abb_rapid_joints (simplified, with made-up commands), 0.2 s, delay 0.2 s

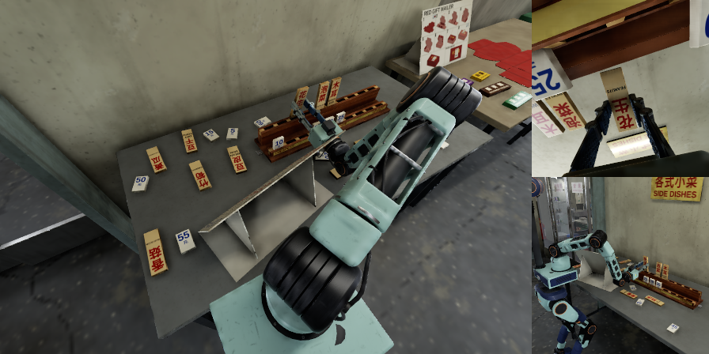R joints 72 66 19 105 113 80 5, 552 -358 951, 98 2 18, -3 100 5, 41. Torso joints 331. Base. Camera -15 99 1460, 53 -29 -80, -48 -88 0
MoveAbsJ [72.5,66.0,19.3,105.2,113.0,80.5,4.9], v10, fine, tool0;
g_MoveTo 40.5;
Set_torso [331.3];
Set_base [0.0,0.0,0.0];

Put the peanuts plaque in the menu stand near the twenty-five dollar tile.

MoveAbsJ [72.6,66.6,18.3,104.6,112.3,80.2,5.2], v30, fine, tool0;
g_MoveTo 29.8;
